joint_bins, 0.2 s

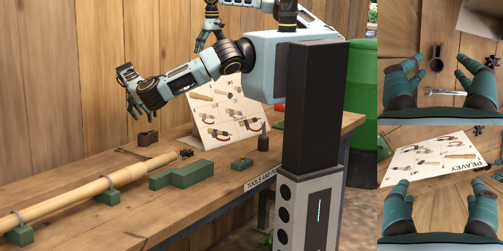R joints 121 0 -109 54 -55 95 140, 527 6 390, 0 0 -100, 0 100 0, 112, tips 19 -66 131, 19 66 131, -19 66 131, -19 -66 131. L joints 40 50 -33 78 80 -84 35, 546 317 130, 13 -41 -90, -91 -41 5, 60, tips 19 38 131, 19 -38 131, -19 -38 131, -19 38 131. Torso joints 789. Base. Camera -1204 1111 681, 83 -48 -30, -50 -87 0

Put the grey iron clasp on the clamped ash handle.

128 128 128 128 128 128 128 255 128 128 128 128 128 128 128 128 128 128 128 128 129 121 123 121 122 131 121 139 128 128 128 128 128 128 128 128 128 128 128 128 128 128 128 128
